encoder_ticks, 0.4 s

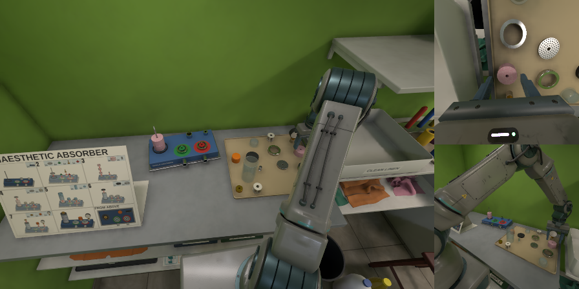R joints 33 48 -2 84 3 48 -39, 549 -333 61, 0 1 -100, -4 100 1, 61. Torso joints 592. Base. Camera 2 138 723, 67 -10 -73, -15 -99 0
2424,2589,2024,3009,2080,2595,1608,61,592,0,0,2048

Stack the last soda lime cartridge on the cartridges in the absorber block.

2423,2595,2023,3010,2080,2587,1610,61,592,0,0,2048
